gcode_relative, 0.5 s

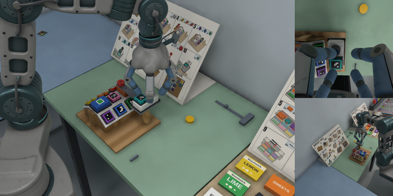R 471 -33 166, -2 -1 -100, -70 -72 2, 49, tips 0 -34 157, 34 0 157, 0 34 157, -34 0 158. Base. Camera 16 -527 747, 49 55 -67, 74 -67 -1

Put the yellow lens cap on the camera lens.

G91 G1 X87.0 Y-48.1 Z-22.2 A0.2 B-1.0 C2.2 S48.5
